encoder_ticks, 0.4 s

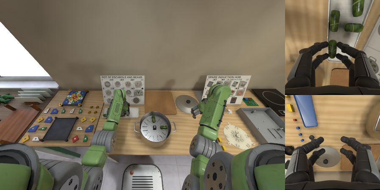R joints 30 -12 78 47 121 147 1, 454 -412 202, 0 0 -100, 0 100 0, 43, tips 18 -30 146, 18 30 146, -18 30 146, -18 -30 146. L joints -4 2 50 43 145 116 -30, 552 144 72, 1 -7 -100, 100 7 1, 20, tips 18 18 146, 18 -18 146, -18 -18 146, -18 18 146. Torso joints 847. Base. Head 0 49. Camera 111 -1 831, 65 0 -76, 0 -100 0
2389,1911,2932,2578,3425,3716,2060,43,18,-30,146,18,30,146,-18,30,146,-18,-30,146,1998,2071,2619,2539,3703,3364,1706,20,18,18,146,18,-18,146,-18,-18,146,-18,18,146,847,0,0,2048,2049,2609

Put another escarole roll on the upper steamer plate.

2389,1911,2932,2578,3425,3716,2060,44,18,-30,146,18,30,146,-18,30,146,-18,-30,146,1999,2072,2622,2537,3699,3371,1702,6,18,15,145,18,-14,145,-18,-15,145,-18,14,145,848,0,0,2048,2047,2609
